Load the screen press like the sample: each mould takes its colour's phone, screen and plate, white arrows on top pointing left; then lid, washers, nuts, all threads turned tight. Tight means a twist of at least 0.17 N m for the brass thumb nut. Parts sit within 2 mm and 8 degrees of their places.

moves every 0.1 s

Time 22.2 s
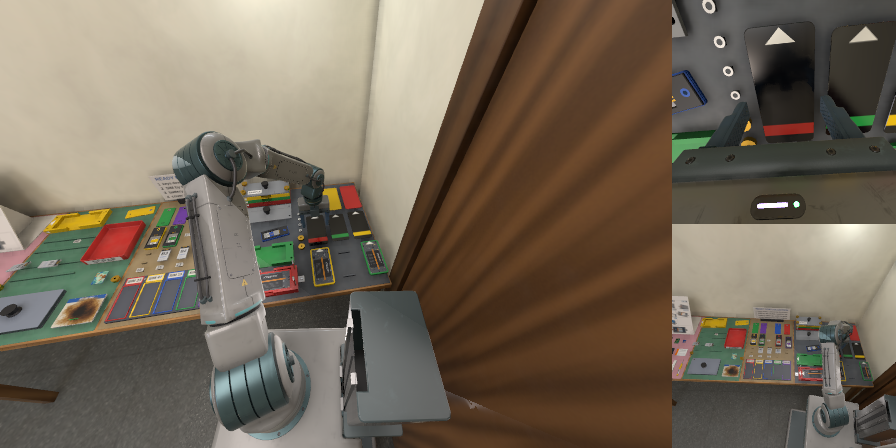C548 R482667402500600499599500517081e445558340 E409547

hold
hold
hold
R500506500
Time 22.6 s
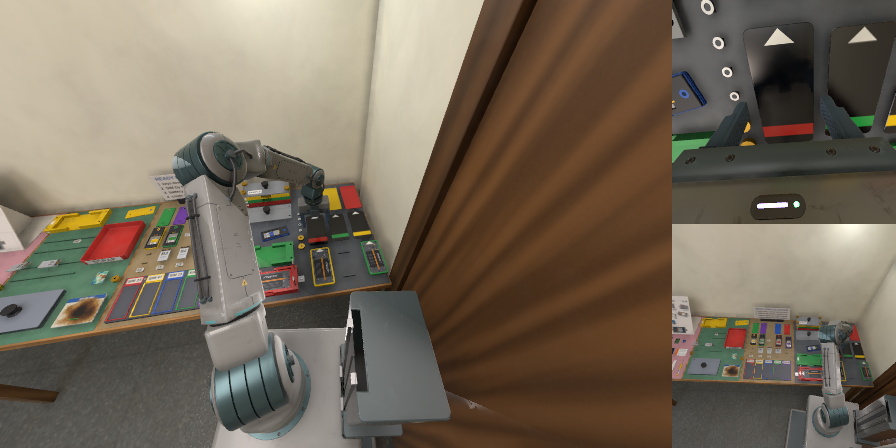C548 R482667402500600500599500517081e445558340 E409547

R501511499500499500500
R501514499
R501512500
R500510500
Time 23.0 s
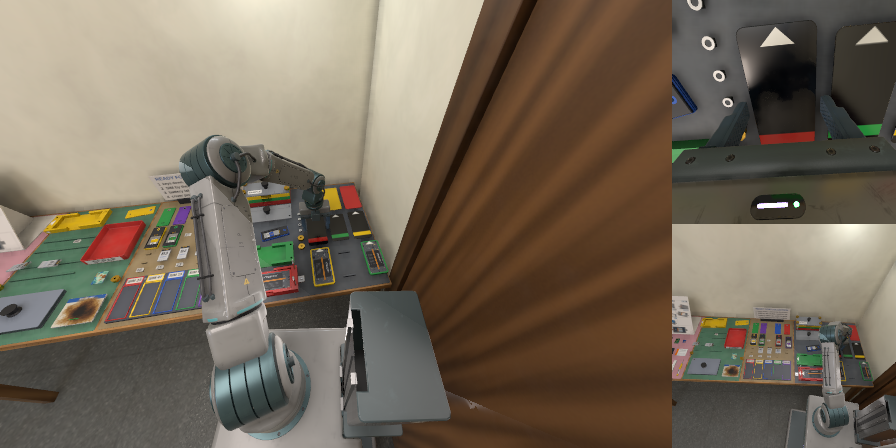C548 R482672402500600500598500518081e445561342 E409547

R499508500
R499505499
R500502500
hold
hold
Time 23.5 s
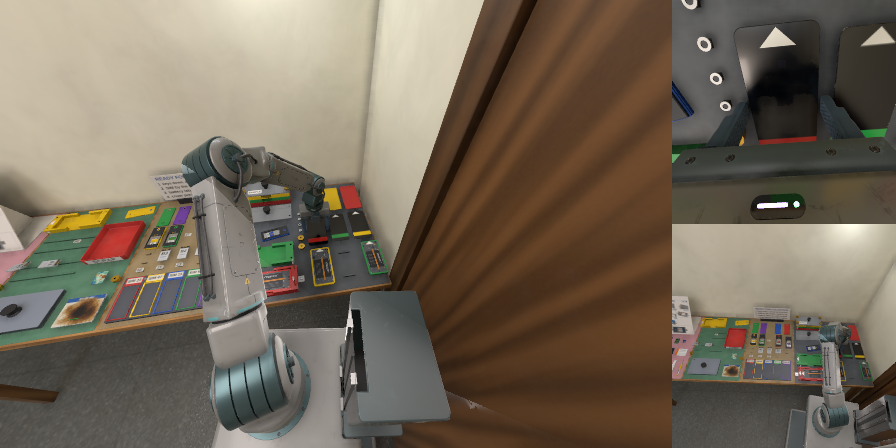C548 R482675402500600500598500518081e445562343 E409547

R500500500500500500489
hold
hold
hold
R500498500
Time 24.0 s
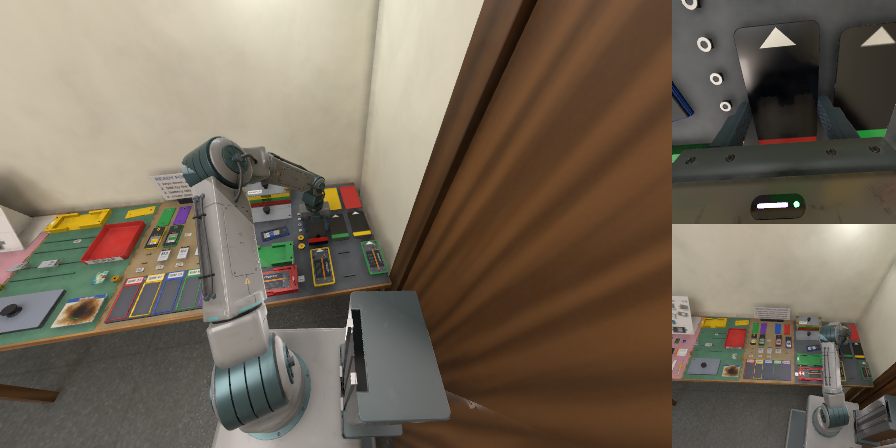C548 R482675402500600500598500518075e445562343 E409547

R500489499500499500495
R499476498
R496460494500496500500
R493449488500491500500
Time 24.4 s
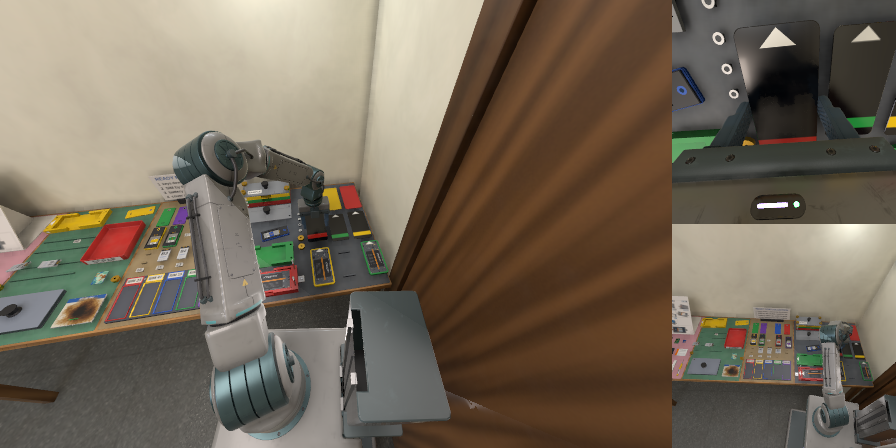C548 R482668401500600500598500519075e445556338 E409547

R487448477500483500500
R480455468500476500500e496461457
R475468461500472500500e497464455
R473480458500469500500
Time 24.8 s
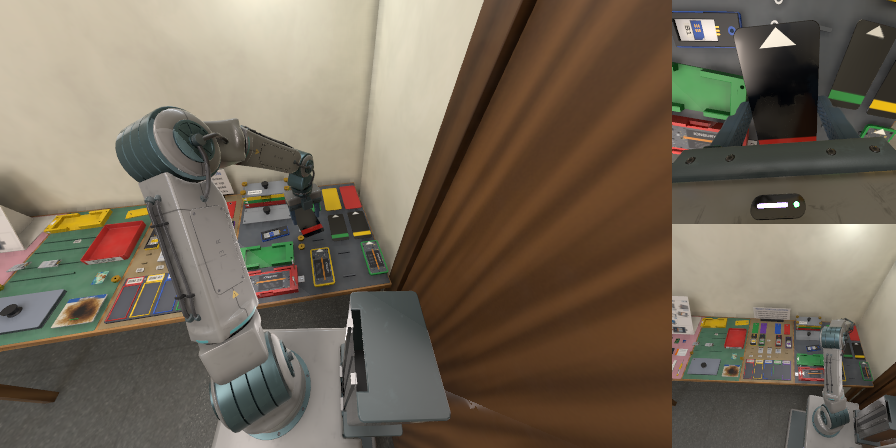C548 R474646388500600501586500551075e444540320 E409547

R473490456499467500500
R473496456499467500500
R472499456500468500500
R473500456500468500500
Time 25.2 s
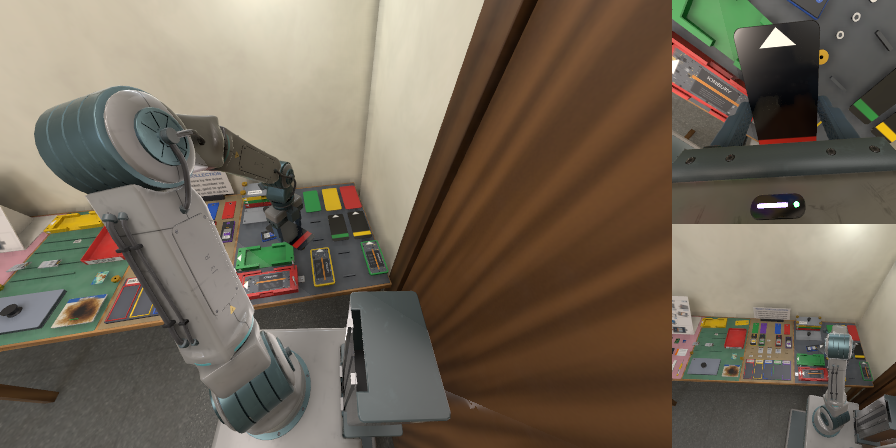C548 R462644369500600500552500585075e448529302 E409547

R473500456500467500500
R473501457500467500500
R473505457500468500500
R474512460499471500500
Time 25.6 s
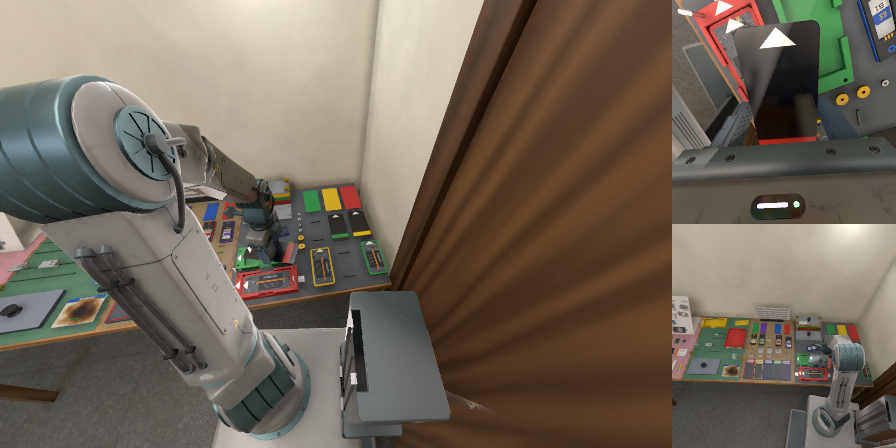C548 R450645350500600501505499600075e454523288 E409547

R481529471499478500500
R489545483500487500500
R495547492500494500500
R498538496
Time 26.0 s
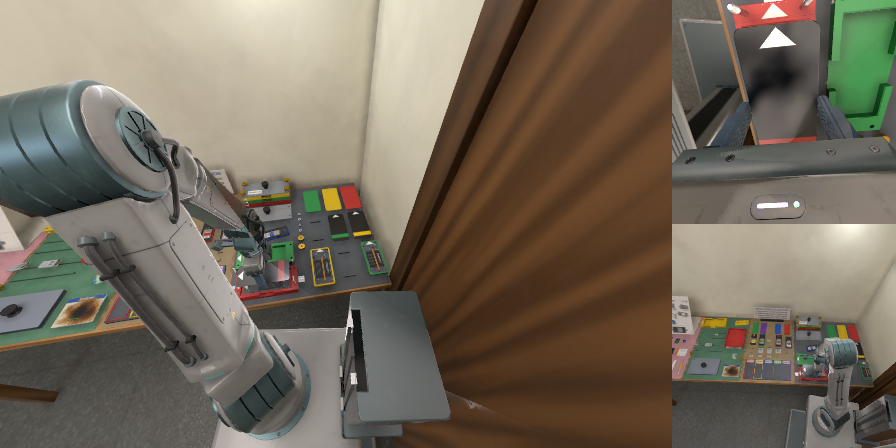C548 R445659341500600500483500599075e448527296 E409547

R500526498
R500516500500500500500
R500508501
hold
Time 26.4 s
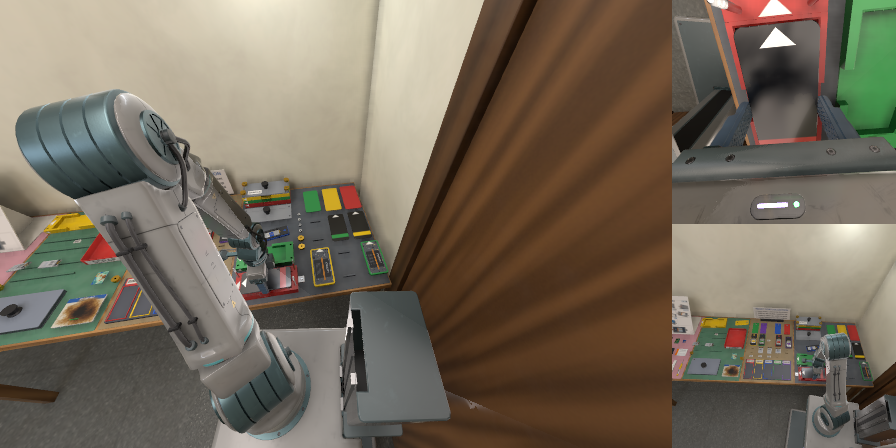C548 R445669341500600500482500598075e444530304 E409547

hold
hold
hold
R500503500
R499506500
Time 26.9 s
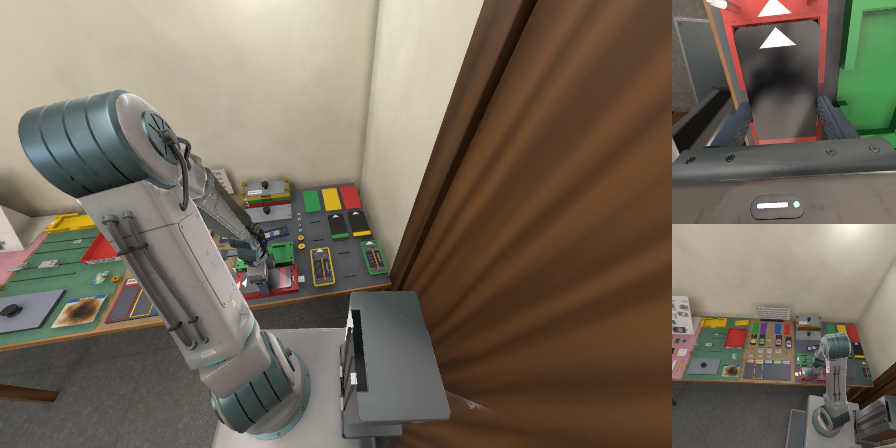C548 R445670341500600500482500598075e444531305 E409547

R499506500
R500505500
hold
R500502500
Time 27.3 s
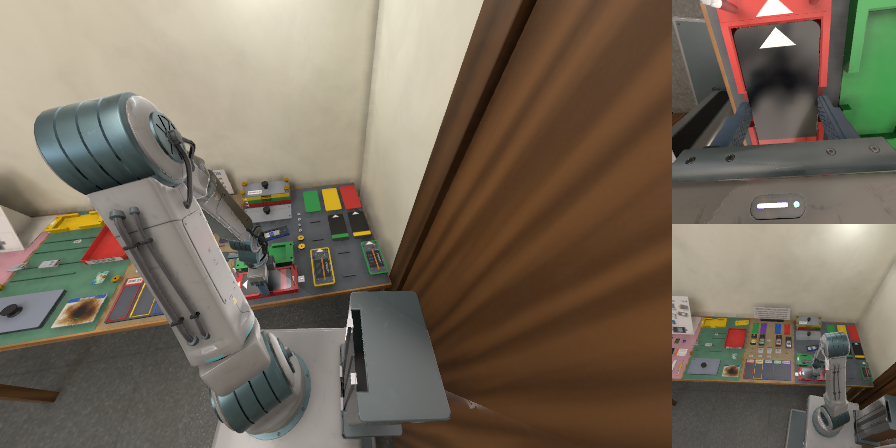C548 R444672341500600500482500598075e444532307 E409547

hold
hold
R500500500500500500510
R500500500500500500509
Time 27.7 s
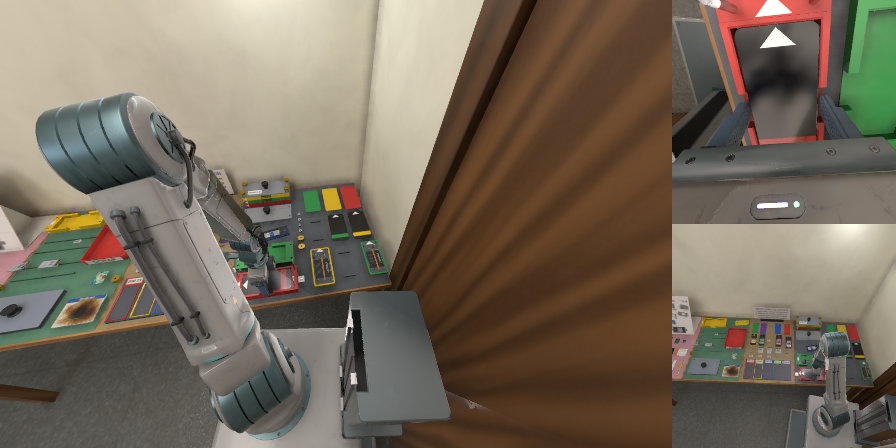C548 R445672341500600500482500598085e444532307 E409547

hold
hold
R500498500
R501488501500501500500
R504477505500503500497
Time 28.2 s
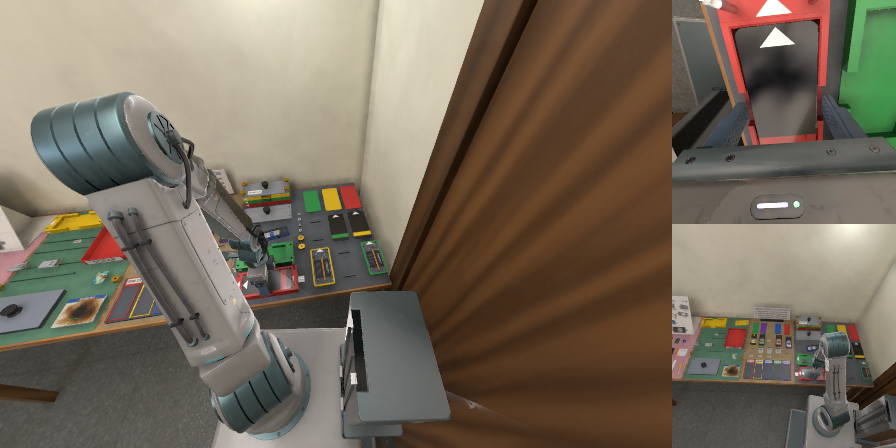C548 R445670341500600500482500598084e444531305 E409547

R514472520500508502500
R524475536500515504500
R532484548500520505500
R535493551500521505500e507512528
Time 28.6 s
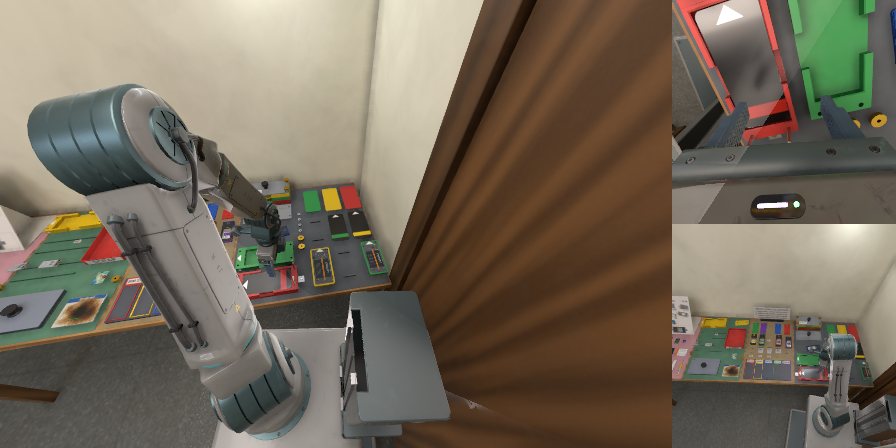C548 R453660355495600500502500600082e450529304 E409547

R536498553500522505500
R536500554501522505500
R536500554502522505500
R536500553502522504500
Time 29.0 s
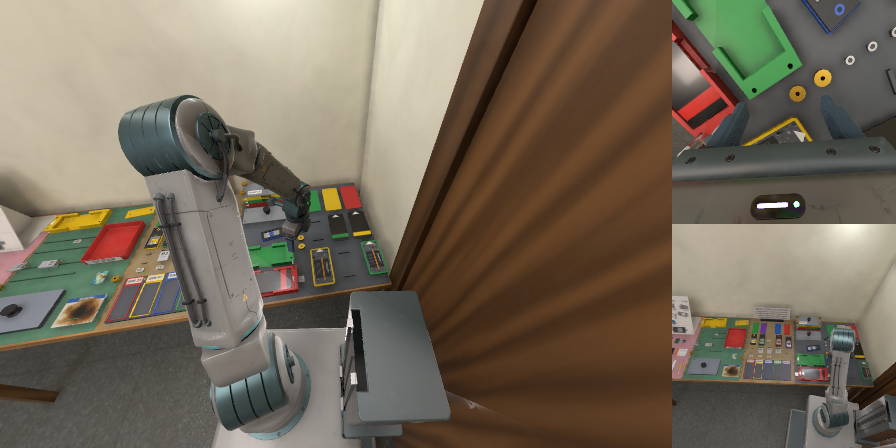C548 R469659378488599504534500594082e454537319 E409547

R536500553503522504500
R536500554503522504500
R537500554503522504500
R536500554504522504500
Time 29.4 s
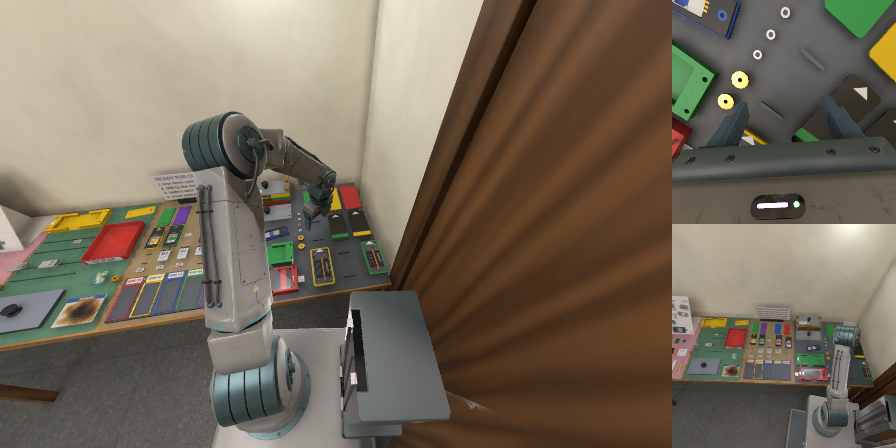C548 R485659401485598511563501578082e460547333 E409547

R536500554505523504500
R537499555505523504500
R538500555505522503500
R538501554505522502500
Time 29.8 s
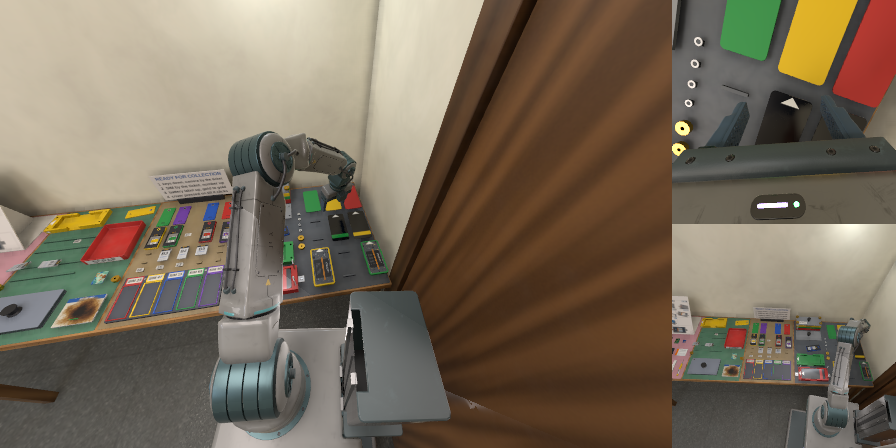C548 R498659422485597521583501556082e468561345 E409547

R537503553505522502500e518542524
R535506551505521502500
R529510543505517501500
R523512533504513500500
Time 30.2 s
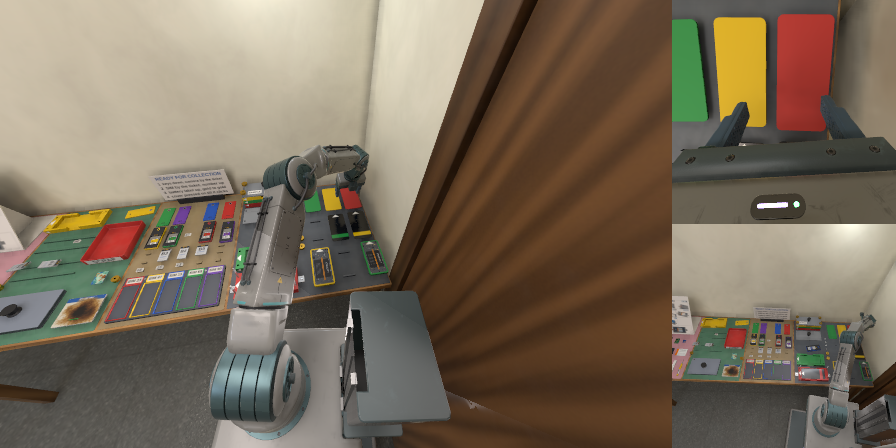C548 R514661444490595531596501528082e477580355 E409547

R514512520503509500500
R506512510502505500500
R501507504
hold
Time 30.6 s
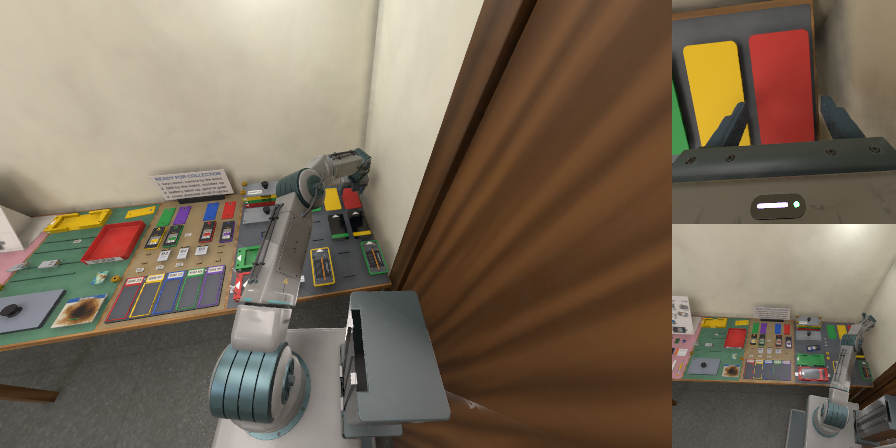C548 R519667451494594535598500518082e481588357 E409547

hold
R500500500
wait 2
R499505503
R498510505
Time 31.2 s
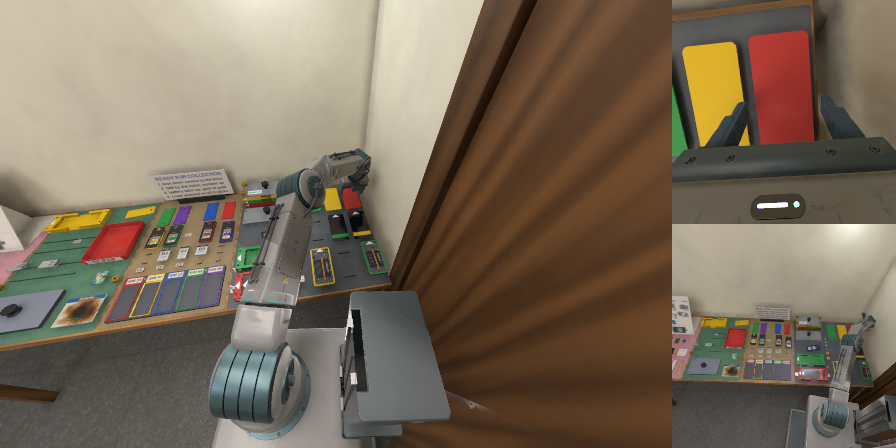C548 R519667452494594535598500518082e481589358 E409547

R499513505500499500500
R500511503
R500510501
R499509500
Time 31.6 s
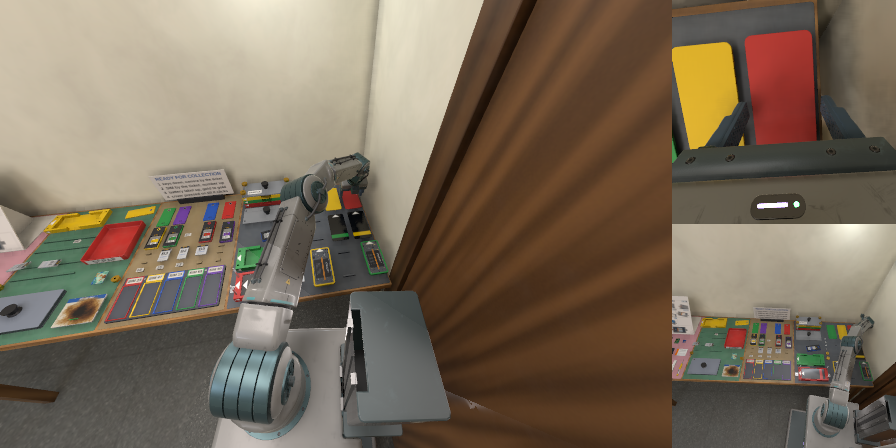C548 R518673453493594535598500519082e482593358 E409547

R500505500
hold
hold
hold
R499500500500500500488
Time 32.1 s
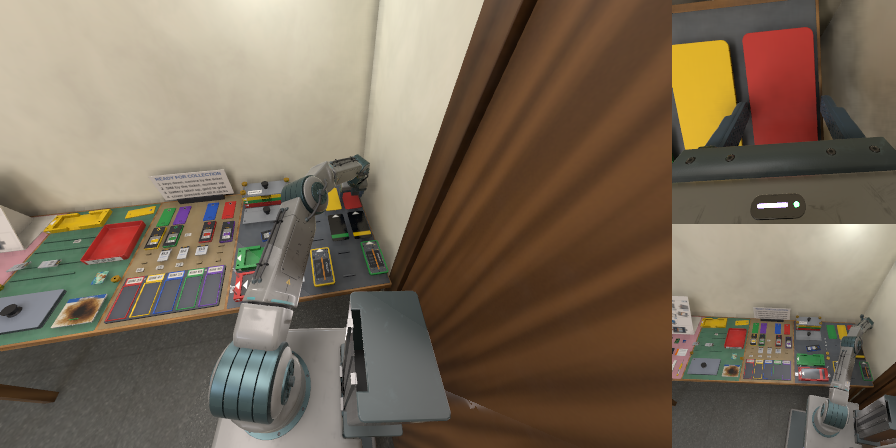C548 R518674453493594535598500519082e482594359 E409547

hold
hold
hold
R500493499
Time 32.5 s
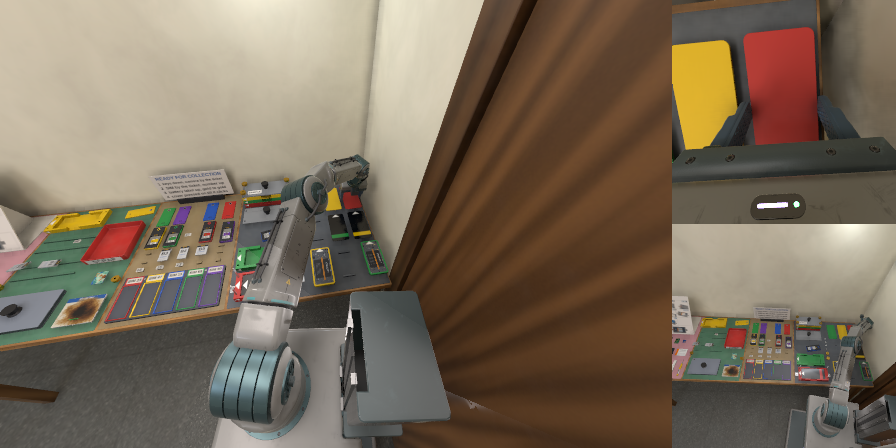C548 R518674453493594535598500519075e482594359 E409547

R500482499500500500494
R497466496500498500500
R493452489500496500500
R485447479500492500500e482452485
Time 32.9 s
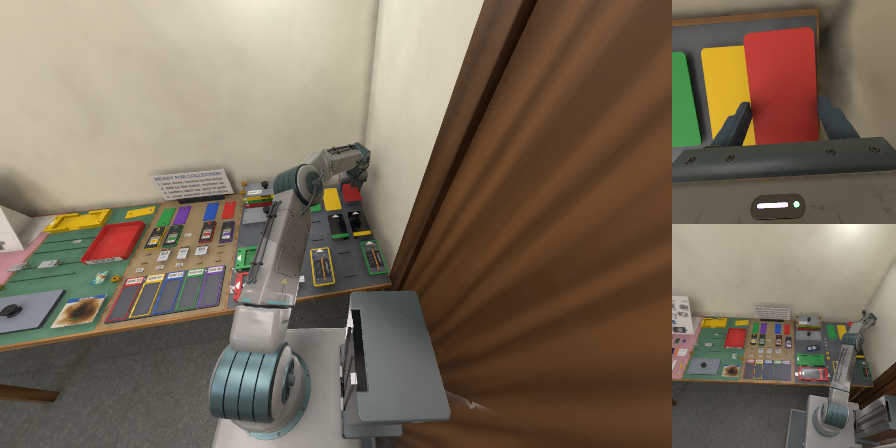C548 R516658450492593535597500523075e480584356 E409547

R477452467500487500500
R470463458499482500500
R466475451499480500500
R464486447499478500500
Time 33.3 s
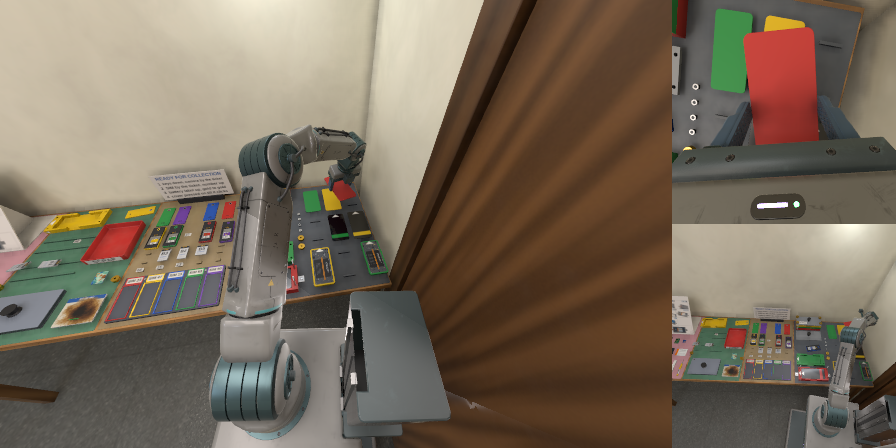C548 R504644432483593532588500547075e471560345 E409547

R462494446500477500500
R462498445499477500500
R462500444499477500500
R462500444499477500500e490471467
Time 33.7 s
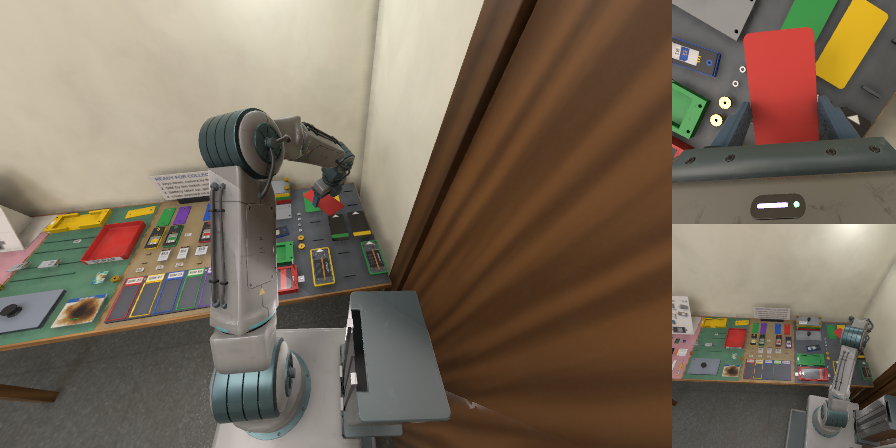C548 R488643408474593524568500573075e467543330 E409547

R463501444499477500500
R463501444500478500500
R463501444500478500500
R463500444499477500500
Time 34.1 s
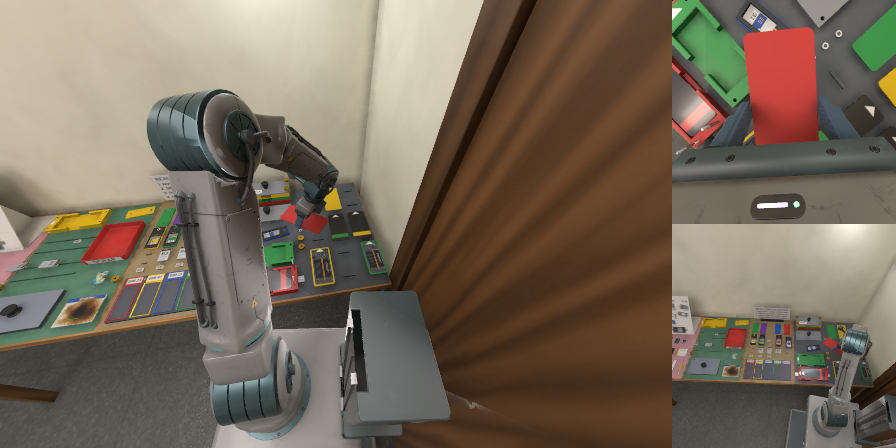C548 R474643387468593517544499590075e464533315 E409547

R463500445499477499500
R464500445499477500500
R464500444500477500500
R464502444500478500500
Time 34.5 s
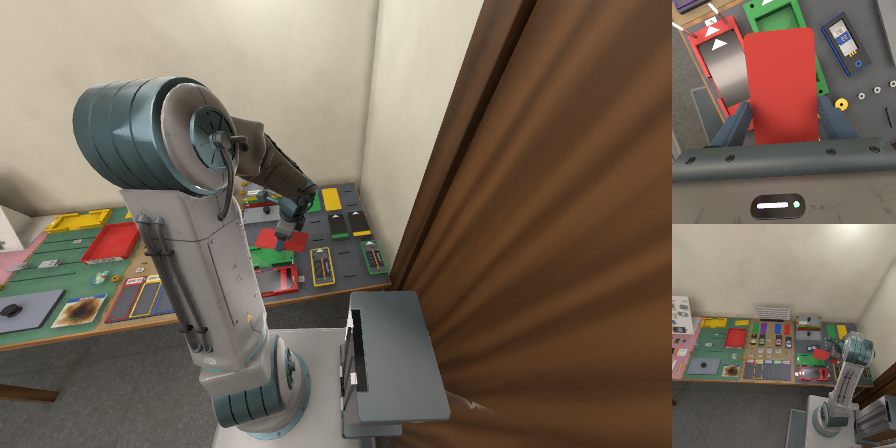C548 R457643360465594504508499600075e463526300 E409547

R465505445499478500500
R471517454499481500500
R479537468500486500500
R488547482500492500500
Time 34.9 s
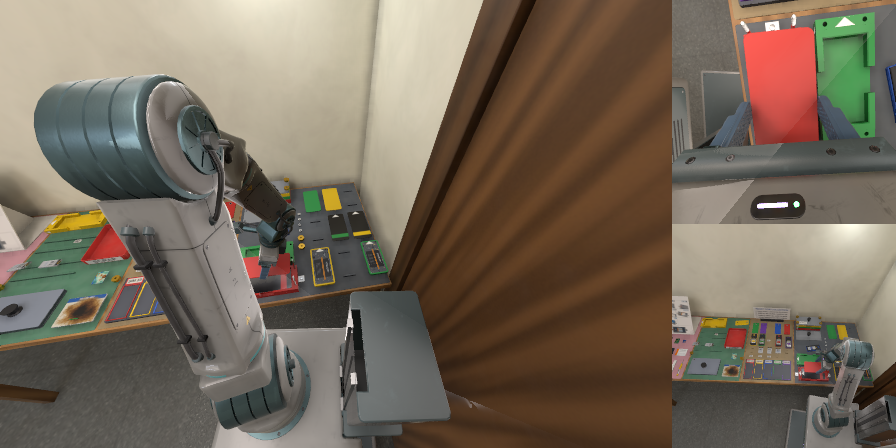C548 R446654343465594494483500599075e462524296 E409547

R495545492
R499534497
R500523499500500500500
R500513500
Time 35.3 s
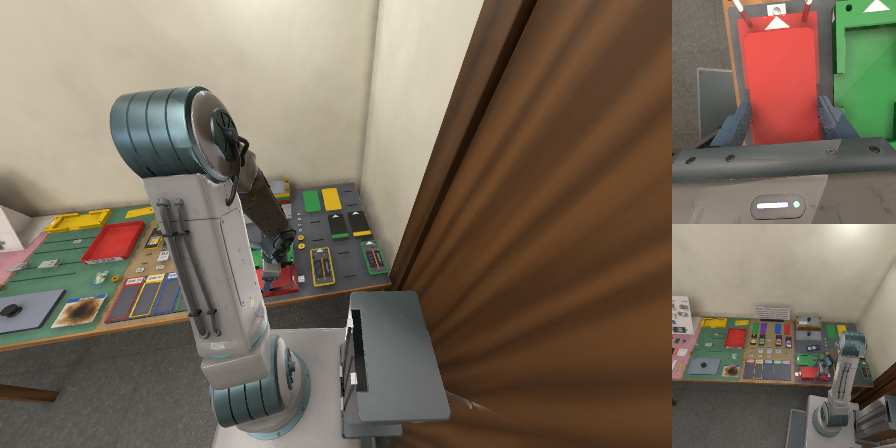C548 R445667341465594494482500598075e460531310 E409547

R500505500
hold
hold
R499502500
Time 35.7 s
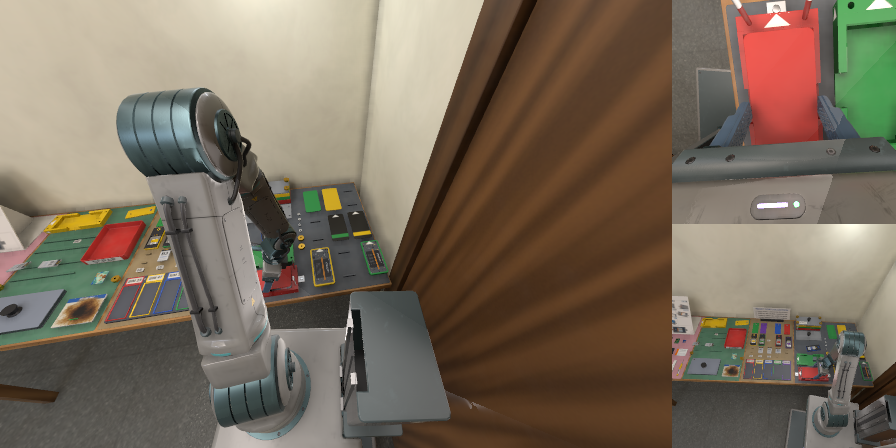C548 R445668341465594494482500598075e460531312 E409547

R498505500
R499506500
R500505500
hold
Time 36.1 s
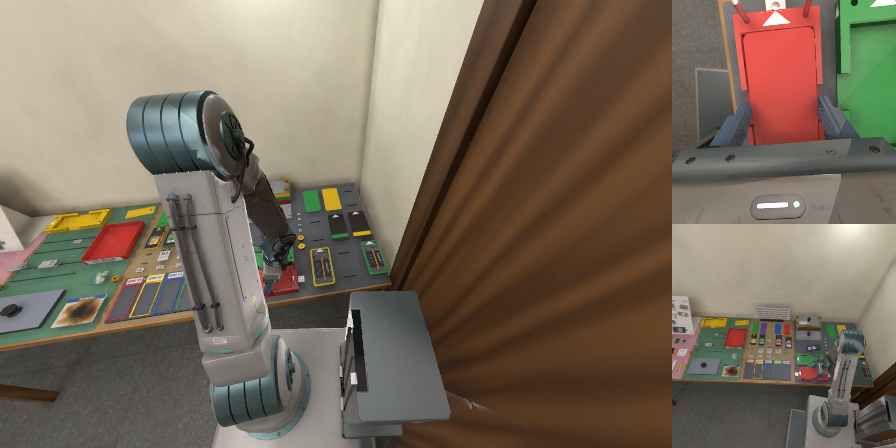C548 R444670341465594494482500598075e460533314 E409547

hold
hold
R500500500500500500510
R500500500500500500509
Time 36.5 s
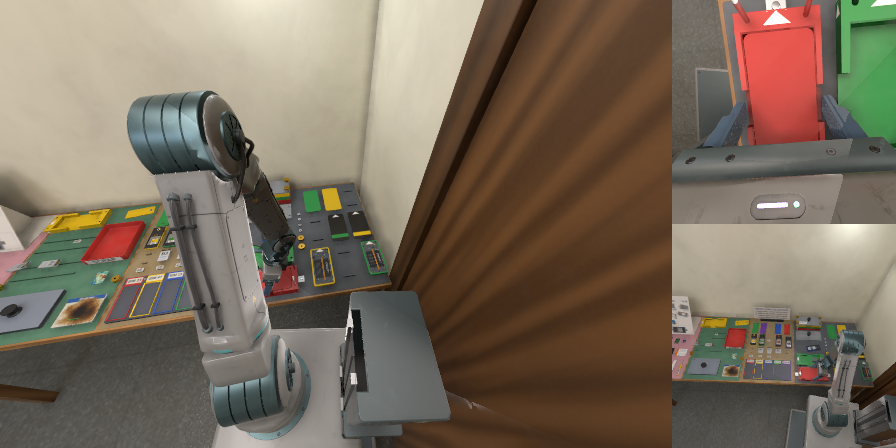C548 R444670341465594494482500598085e460533314 E409547

hold
hold
R500495500
R500485501
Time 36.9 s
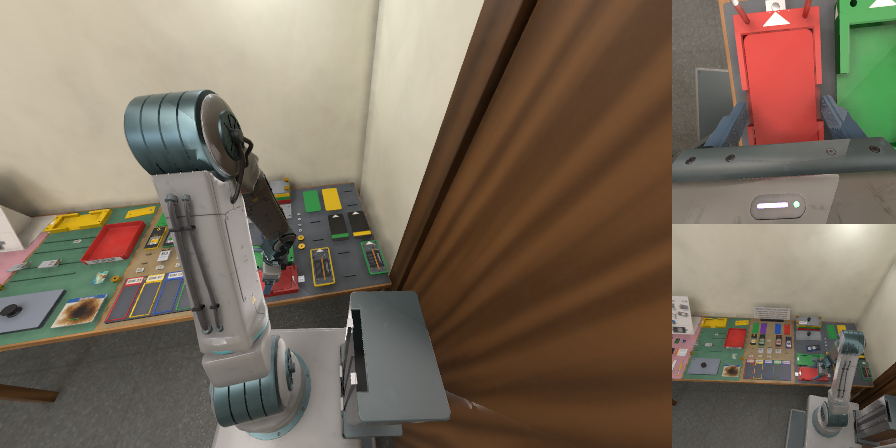C548 R444669341465594494482500598084e460532313 E409547

R500477512501500496516
R501475530502500489500
R501481544502501484500
R502492551503501482500
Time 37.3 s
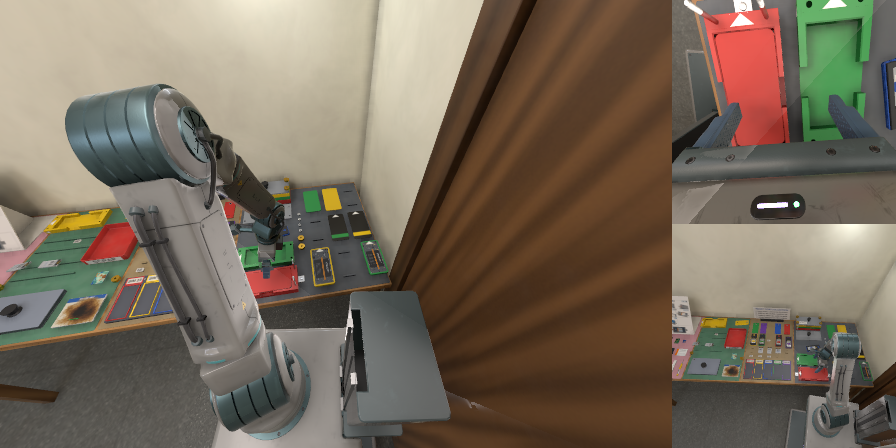C548 R445660355482598497482500598100e454529306 E409547

R503503547503500484500
R502511538502500487500
R501514526502501491500
R501514513501501495500
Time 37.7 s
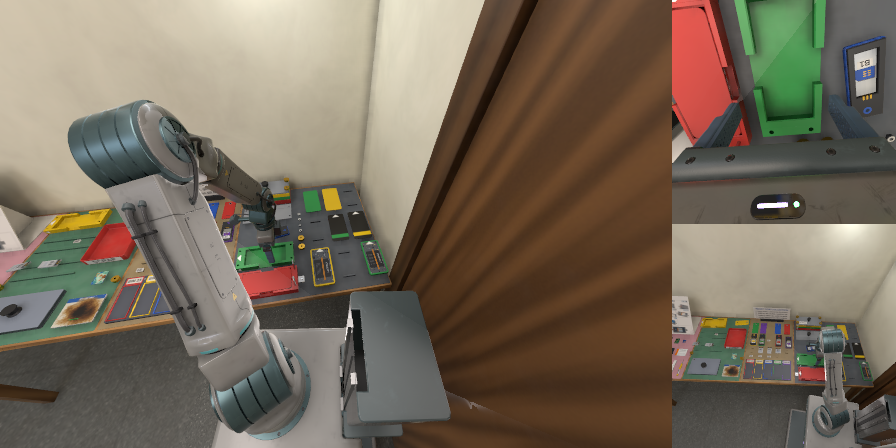C548 R446664369499600500482500598100e442536314 E409547

R501510504501500498500
hold
hold
hold
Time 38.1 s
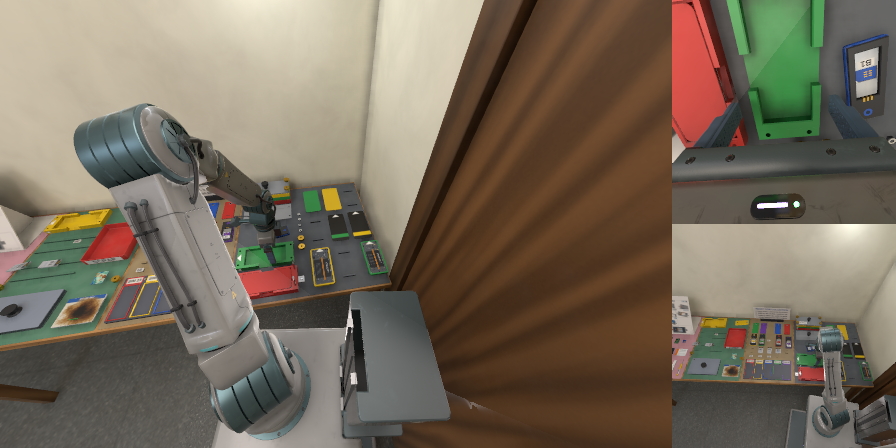C548 R446666370500600500482500598100e440538316 E409547

R500506501
R500512501
R500515501
R500514500
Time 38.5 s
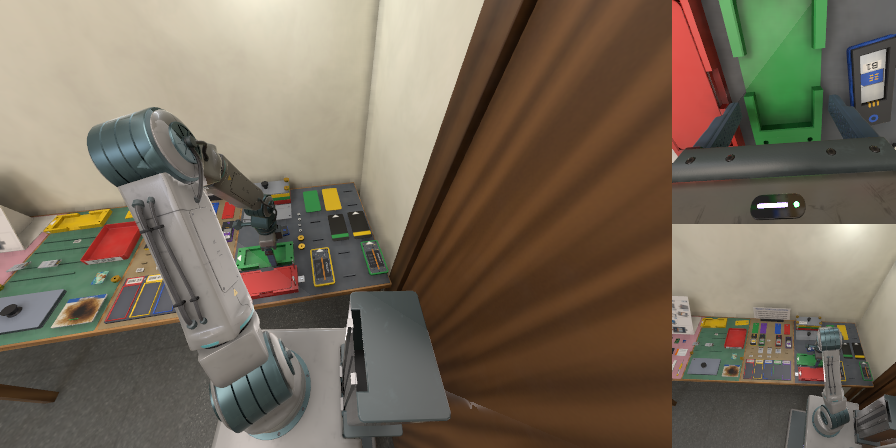C548 R446671370500600500482500598100e440540319 E409547

R500512500500499500500e495507508
R500510500e495507506
R499506500e498504504
hold
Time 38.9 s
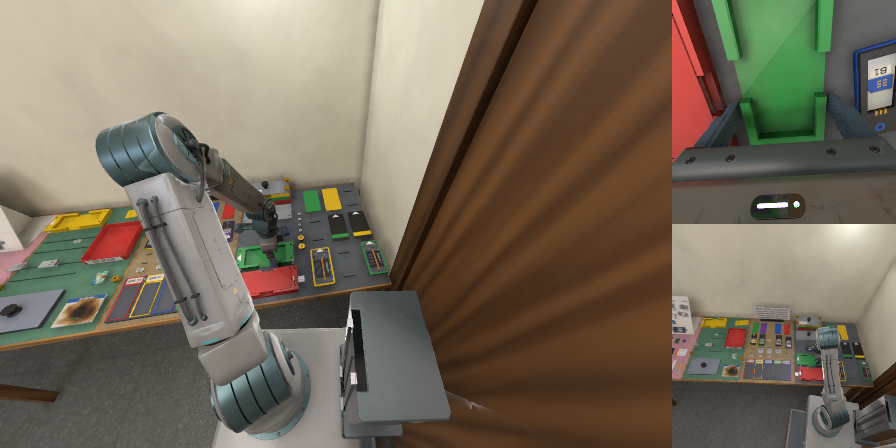C548 R446674370500600500481500598100e439543321 E409547

hold
R500500500
R500500500500500500483
hold
hold
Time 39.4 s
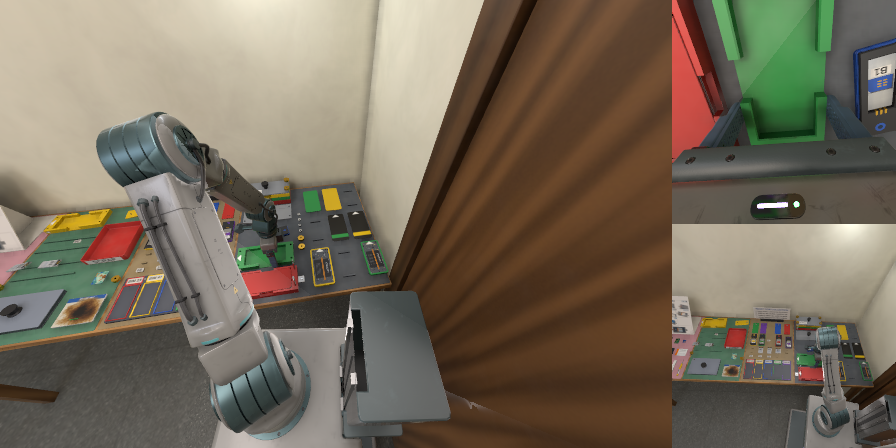C548 R446674370500600500481500598091e439543321 E409547

hold
R500498500
R500489500
R500477499
R501461496
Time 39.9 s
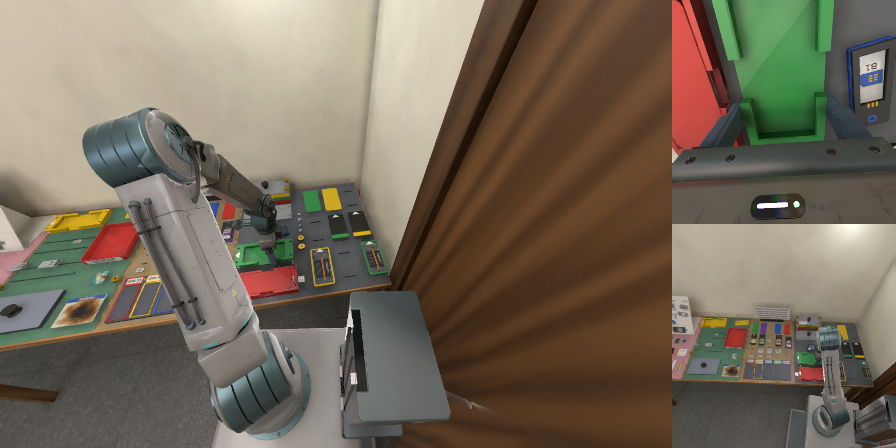C548 R446668370500600500481500598091e439540318 E409547

R501449491
R503448480
R504455468
R506473457
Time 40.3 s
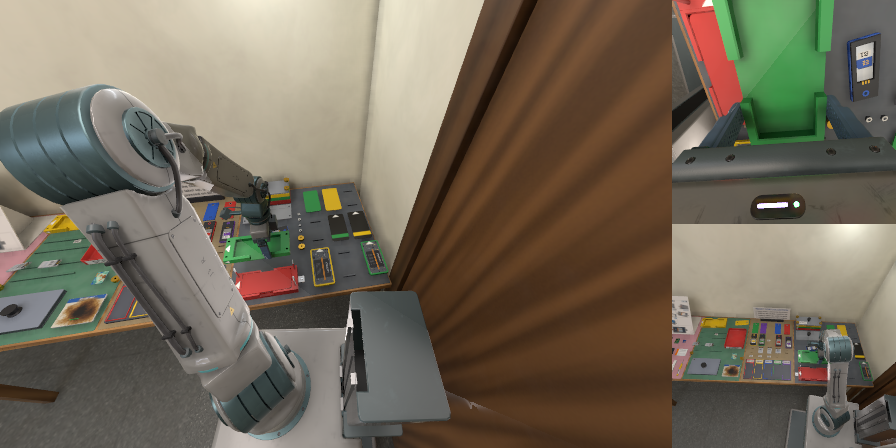C548 R447647360500600501481499598091e446528299 E409547

R507491451
R506505456
R504511467
R502513481
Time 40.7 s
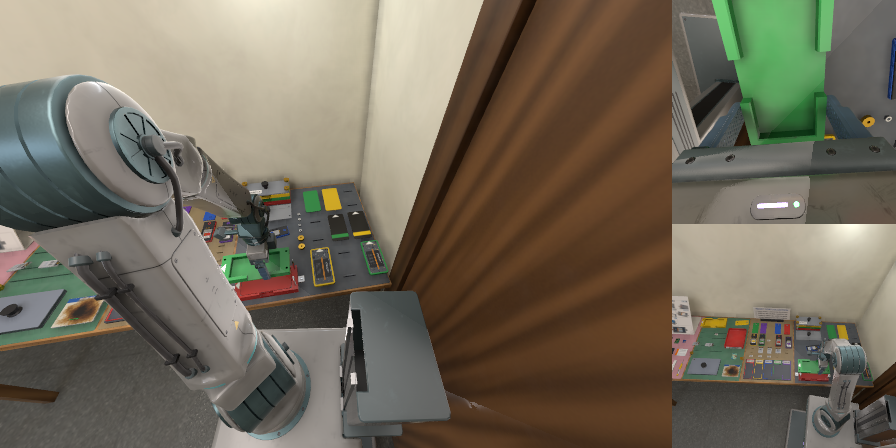C548 R449650343500600500481500598091e454523288 E409547

R501512491
R501507497
hold
hold
hold
